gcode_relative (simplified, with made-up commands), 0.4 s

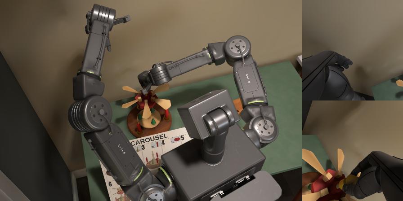R 551 -22 263, 4 -1 -100, 99 17 3, 5, tips 14 26 104, 13 50 105, 5 37 56, -9 35 49, -18 34 45. L 581 102 587, 0 0 -100, -100 0 0, 81, tips 13 10 103, 18 -89 104, 3 -90 105, -11 -90 102, -24 -88 86. Base. Camera -310 340 1439, 54 -24 -80, -48 -87 -6

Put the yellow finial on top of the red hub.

T1 G91 G1 X0.1 Y0.4 Z-7.3 A0.1 B-0.2 C0.0 S0.0
